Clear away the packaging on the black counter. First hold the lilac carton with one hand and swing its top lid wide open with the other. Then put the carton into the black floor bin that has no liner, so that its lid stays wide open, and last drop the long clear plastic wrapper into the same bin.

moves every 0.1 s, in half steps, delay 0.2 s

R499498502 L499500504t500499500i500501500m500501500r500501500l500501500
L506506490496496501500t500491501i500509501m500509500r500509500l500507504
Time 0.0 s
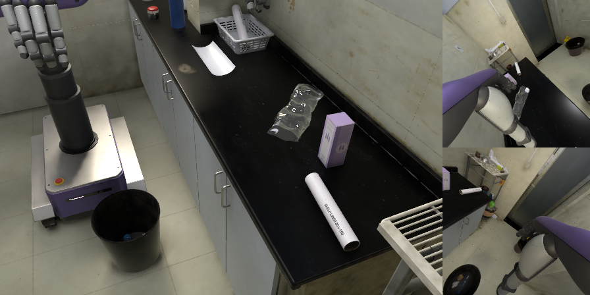C540 R388613498500600500535500406168t526482716i537682718m507683719r478684713l451681680e262550488 L523610585500600500464500593168t526519716i537318718m507317719r478316713l451319680e509617707

L515522470493488504500t500487501i500514501m500512500r500512500l500508504
L527540450487478505500t500485501i500513500m500512500r500512500
L536552434481472507500t500487500i500512500m500512500r500512500l501507504
L538558427477470506500t500487500i500512500m500512500r500512500l500509504
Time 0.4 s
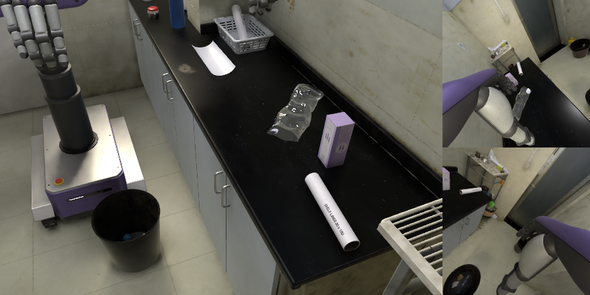C540 R388613498500600500535500406168t526482716i537682718m507683719r478684713l451681680e262550488 L525614580498600497458502591152t527507717i537330720m507327719r478327713l452328685e508618707

L539560425475468506500t500487500i500513500m500512500r500512500l500511504
L539558425474466504500t500487500i500512500m500512500r500512500e499508496
L540558427472466505500t500488500i500512500m500512500r500512500l500511501e501502494
L540556429472468505500t500490500i500511500m500512500r500512500l499508499e502502493
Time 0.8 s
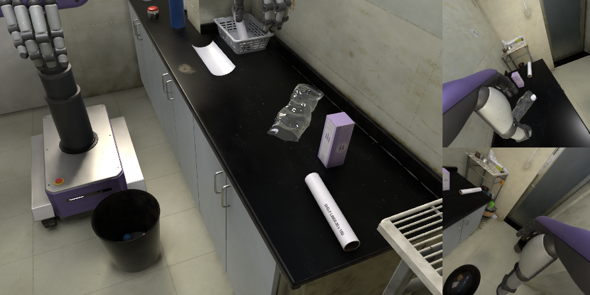C540 R388613498500600500535500406168t526482716i537682718m507683719r478684713l451681680e262550488 L535628561494598482435510576116t527488718i537348719m507344719r478344713l453346692e507622707

L543556430470468505500t500497500i500505500m500510500r500505500l499507499e503502489
L545552432470468503500t500497500i500503500m500505500r500505500e506504480
R499498502 L544550436470468505500t500501500m500499500r500504500
L545546440470468505500t500494500i500505500m500501500
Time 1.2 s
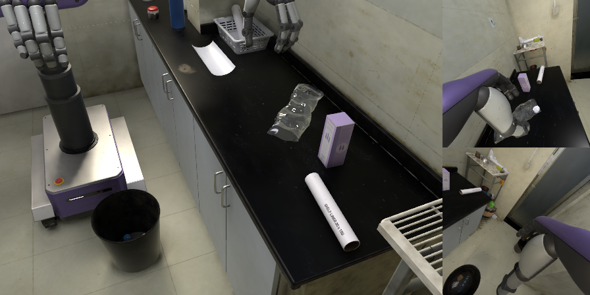C540 R388613498500600500535500406168t526482716i537682718m507683719r478684713l451681680e262550488 L543638545494594467421515559097t527480718i537358719m507357719r478354713l452354691e508622706

L548544441470468505500t500498500i500501500m500502500
L550542445470470505500t500494500i500503500
L550538445468470506500t500501500i500498500
L551534447468470506500
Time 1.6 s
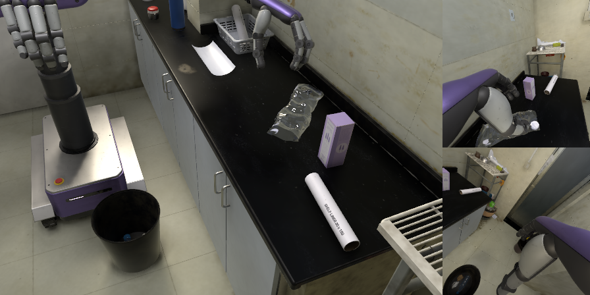C540 R388613498500600500535500406168t526482716i537682718m507683719r478684713l451681680e262550488 L553648530497587451409518537091t527477718i537361719m507358719r478358713l452354691e509625700

L551534449469470507500
L554532450469470507500
L554532450469470507500e458600403
L554530450471470507500
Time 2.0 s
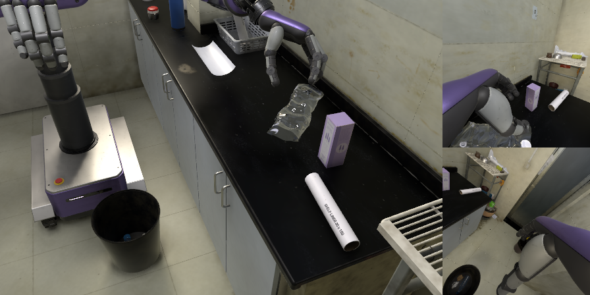C540 R388613498500600500535500406168t526482716i537682718m507683719r478684713l451681680e262550488 L565655517503576435402516514092t527477718i537359719m507359719r478358713l452354691e505642688

L554530450471470507500
L553530448471470507500
L553534448471468507500
L545528454475472506500e448556387
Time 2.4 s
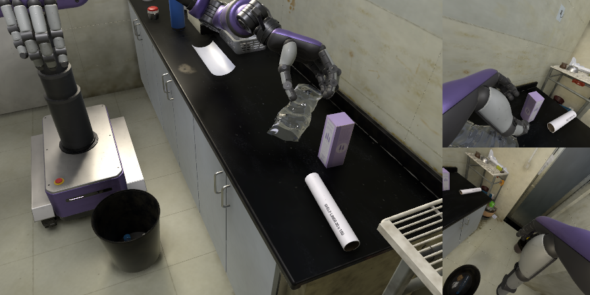C540 R388613498500600500535500406168t526482716i537682718m507683719r478684713l451681680e262550488 L578661505512563423401508492092t527477718i537359719m507359719r478358713l452354691e497659672

L531522466481478505500
L521508483488484501500
hold
L500496502498494499500
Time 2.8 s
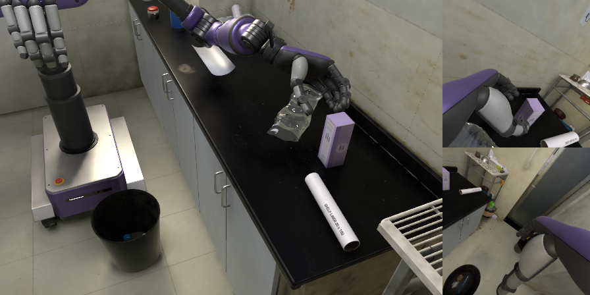C540 R388613498500600500535500406168t526482716i537682718m507683719r478684713l451681680e262550488 L588667495521551417403500476092t527477718i537359719m507359719r478358713l452354691e488670655

L499498502
hold
L502504491
L505510478
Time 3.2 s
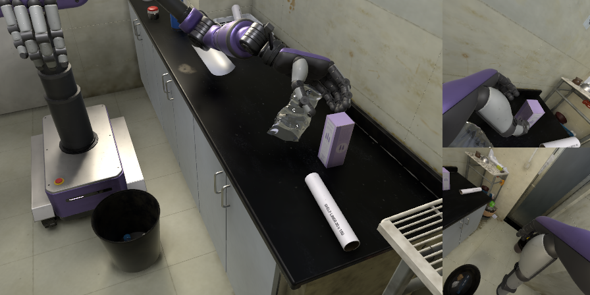C540 R388613498500600500535500406168t526482716i537682718m507683719r478684713l451681680e262550488 L588666495524550417404500473092t527477718i537359719m507359719r478358713l452354691e486672652

L509520461
L514524447500500500500t500499500i500501500m500501500r500501500l500501500e492490424
L514526445t500495500i500505500m500505500r500505500l500505500e491488422
L512524454e487490427
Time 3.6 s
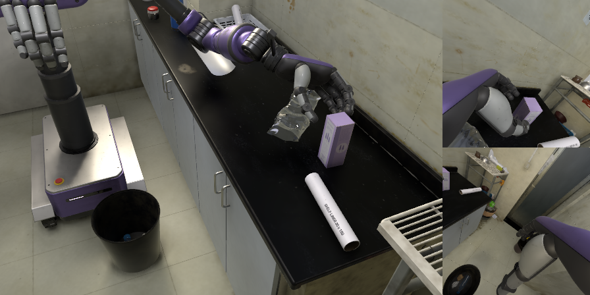C540 R388613498500600500535500406168t526482716i537682718m507683719r478684713l451681680e262551488 L591671486523550417404500473092t527477718i537359719m507359719r478358713l452355691e485671643

L507520468t500495500i500505500m500505500r500505500l500505500
L505512478t499500500i500501500m499500500r500503500
L502508489t500496500i500502500m500501500
Lt500498500m500501500
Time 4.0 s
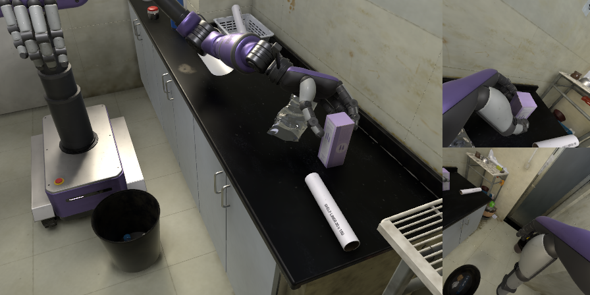C540 R388613498500600500535500406168t526482716i537682718m507683719r478684713l451681680e262550488 L592676478523550417404500474081t527472718i537364719m507364719r478363713l452360691e484670636

Lt500497500i500502500
Lt499500500i500501500r500502500l500502500
Lt500496500i500502500m500501500r500506500l500506500
Li500504500m500504500r500504500l500504500
